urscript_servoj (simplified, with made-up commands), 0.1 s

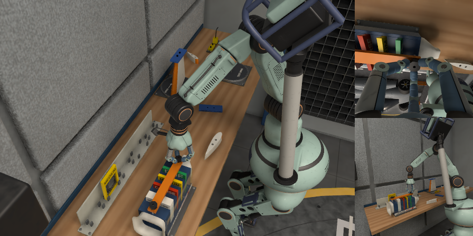R joints -50 14 109 -9 52 169, 276 337 171, 0 0 -100, -40 -92 0, 20, tips 0 -18 145, 17 9 145, -14 8 145. Torso joints 227. Base. Camera -34 1083 1148, 28 -67 -69, -92 -39 0
servoj([-0.8736, 0.2379, 1.8941, -0.1609, 0.9048, 2.9436])
rq_move(220)
set_thumb([0.000, -0.018, 0.145])
set_index([0.017, 0.009, 0.145])
set_middle([-0.014, 0.008, 0.145])
set_torso([0.227])
set_base([0.000, 0.000, 0.0000])

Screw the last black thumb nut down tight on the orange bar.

servoj([-0.8724, 0.2345, 1.8926, -0.1603, 0.9096, 2.9065])
rq_move(247)
set_thumb([0.000, -0.017, 0.145])
set_index([0.016, 0.009, 0.145])
set_middle([-0.013, 0.008, 0.145])
set_base([0.000, 0.000, -0.0001])
